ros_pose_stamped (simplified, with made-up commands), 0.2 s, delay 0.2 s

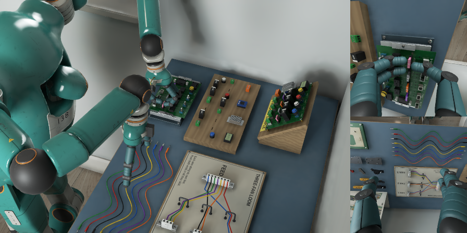R 401 -179 262, 0 0 -100, 0 100 0, 126, tips 0 -75 146, 12 74 147, -12 74 147. L 360 301 35, 23 -4 -97, -97 8 -23, 8, tips 0 13 129, 12 -12 129, -12 -12 130. Base. Camera 691 -1154 1357, -14 72 -68, 97 24 5
right_pose: {position: {x: 0.4006, y: -0.1793, z: 0.2619}, orientation: {x: 0.000, y: 1.000, z: 0.001, w: 0.000}}
right_gripper: {position: 0.1261}
right_thumb: {thumb_x: 0.0000, thumb_y: -0.0749, thumb_z: 0.1456}
right_index: {index_x: 0.0115, index_y: 0.0736, index_z: 0.1467}
right_middle: {middle_x: -0.0115, middle_y: 0.0736, middle_z: 0.1467}
left_pose: {position: {x: 0.3602, y: 0.3007, z: 0.0351}, orientation: {x: -0.671, y: 0.733, z: -0.093, w: 0.069}}
left_gripper: {position: 0.0078}
left_thumb: {thumb_x: 0.0000, thumb_y: 0.0130, thumb_z: 0.1289}
left_index: {index_x: 0.0115, index_y: -0.0116, index_z: 0.1290}
left_middle: {middle_x: -0.0115, middle_y: -0.0123, middle_z: 0.1304}
base: {forward: 0.0000, left: 0.0000, turn_left: 0.000}

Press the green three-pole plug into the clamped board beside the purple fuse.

right_pose: {position: {x: 0.4008, y: -0.1793, z: 0.2610}, orientation: {x: 0.000, y: 1.000, z: 0.001, w: 0.000}}
left_pose: {position: {x: 0.3601, y: 0.3007, z: 0.0433}, orientation: {x: -0.671, y: 0.733, z: -0.093, w: 0.069}}
left_gripper: {position: 0.0101}
left_thumb: {thumb_x: 0.0000, thumb_y: 0.0143, thumb_z: 0.1298}
left_index: {index_x: 0.0115, index_y: -0.0130, index_z: 0.1303}
left_middle: {middle_x: -0.0115, middle_y: -0.0129, middle_z: 0.1304}
base: {forward: 0.0002, left: 0.0000, turn_left: 0.000}
